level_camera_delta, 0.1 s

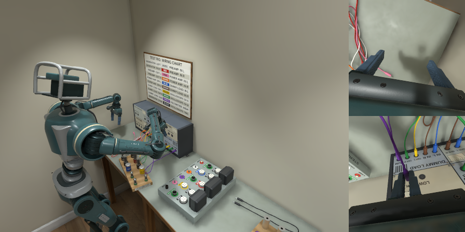R -87 770 1276, 31 92 25, -64 0 77, 11. L -515 821 1584, -15 98 -14, -70 0 72, 98. Base. Camera 1779, -1 44 90, 100 2 0

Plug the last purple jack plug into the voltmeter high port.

R508521509501501500490 L500500500 B500500500
